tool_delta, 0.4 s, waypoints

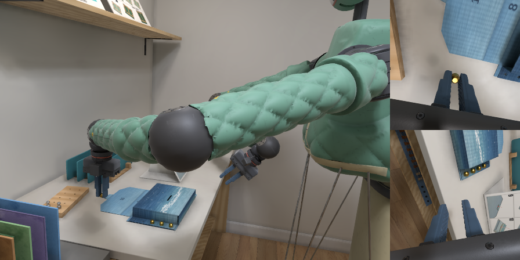R 144 433 1100, -68 71 18, -68 -71 18, 24. L -289 437 923, -1 100 0, 97 1 -25, 13. Base. Camera 517, 1 22 98, 100 -5 0

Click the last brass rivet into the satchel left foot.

R500500500498500500500 L502614512499500499487 B500500501
